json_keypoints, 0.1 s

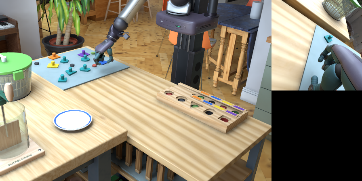R 543 -91 69, 0 0 -100, 98 -18 0, 24, tips 16 20 106, 16 74 108, 7 44 74, -10 40 66, -21 39 60. Base. Camera 1576 1157 751, -64 -62 -46, -71 70 4
{"arm": {"points": [543.6, -90.9, 189.1, 521.7, -86.7, 69.2, 564.5, -94.5, 69.0], "thumb": [16.2, 20.1, 106.3], "index": [16.4, 73.7, 107.6], "middle": [6.6, 43.5, 73.6], "ring": [-9.6, 40.2, 65.6], "little": [-21.0, 38.9, 59.8]}, "base": [0.0, 0.0, 0.000]}

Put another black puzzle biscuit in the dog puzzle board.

{"arm": {"points": [564.5, -162.0, 189.0, 544.1, -154.3, 69.0, 584.6, -170.9, 69.0], "thumb": [16.3, 19.6, 106.5], "index": [16.3, 73.6, 107.5], "middle": [6.6, 43.6, 73.7], "ring": [-9.6, 40.4, 65.7], "little": [-20.7, 38.8, 59.7]}, "base": [-0.1, -0.1, 0.000]}
